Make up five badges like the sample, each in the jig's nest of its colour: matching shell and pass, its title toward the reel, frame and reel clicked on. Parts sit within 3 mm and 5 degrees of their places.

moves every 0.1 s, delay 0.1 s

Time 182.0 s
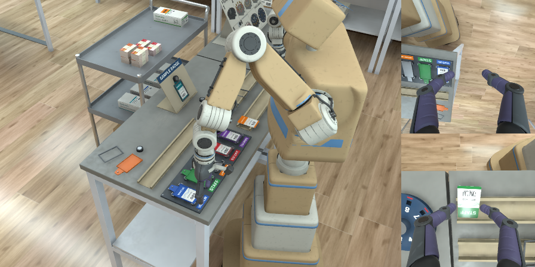C542 R599788685519598491449502414046t500468646i500531647e619681672 L502744458500600500470500405053t500535646i500465647e529633486

R503512497
R503515497499500501500
R502512497
R502506498
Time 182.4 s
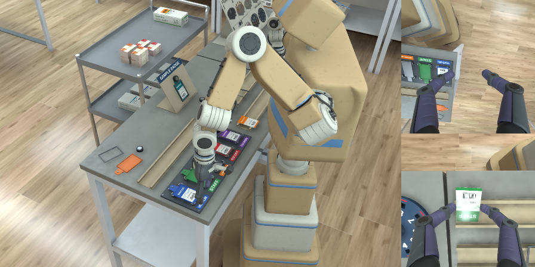C542 R600792684518598490449501414046t500468646i500531647e617682673 L502744458500600500470500405053t500535646i500465647e529633486

hold
R502500499
hold
Rt500505500i500496501
hold
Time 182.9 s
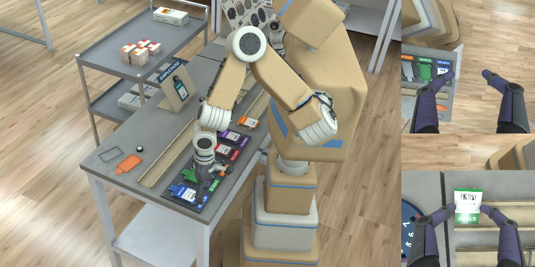C542 R600794684518598489449500414046t500468646i500531646e616682673 L502744458500600500470500405053t500535646i500465647e529633486

Rt500505500
Rt500500499i500495500
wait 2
Ri500495500
Rt500499501
Ri500499500
Rt500503500i500495499
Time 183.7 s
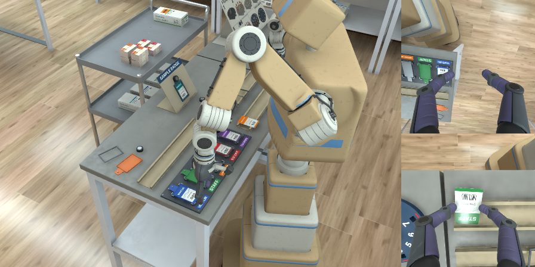C542 R600794684517598489449499414043t500469646i500528646e616682673 L502744458500600500470500405053t500535646i500465647e529633486

hold
hold
Ri500496500
hold
hold
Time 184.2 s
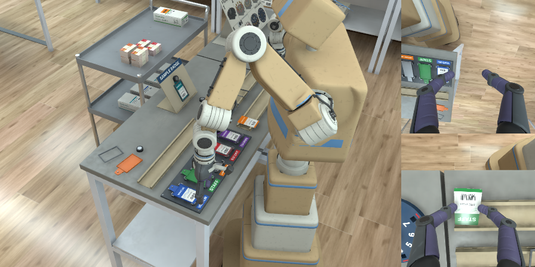C542 R600794684518598489449500414039t500471646i500526646e616682673 L502744458500600500470500405053t500535646i500465647e529633486

R502496499
R502490499e507500498
R501482499t500503500i500496500
R500476498t500503500
